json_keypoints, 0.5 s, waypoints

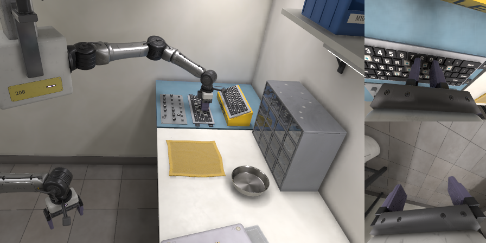R 561 -81 694, 0 0 -100, 0 -100 0, 94. L 330 777 777, 2 -2 -100, 84 -54 3, 24. Camera 1301 -225 1591, -63 55 -55, 61 79 9
{"right": {"points": [561.1, -81.2, 813.9, 561.1, -24.0, 694.0, 561.1, -138.0, 693.8]}, "left": {"points": [326.8, 779.6, 896.9, 348.2, 765.7, 777.7, 311.4, 789.1, 776.3]}}

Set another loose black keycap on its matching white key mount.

{"right": {"points": [560.8, -83.5, 814.9, 560.8, -26.5, 694.9, 560.7, -140.5, 694.9]}, "left": {"points": [310.7, 735.6, 912.0, 329.7, 723.6, 792.1, 292.5, 747.3, 791.9]}}
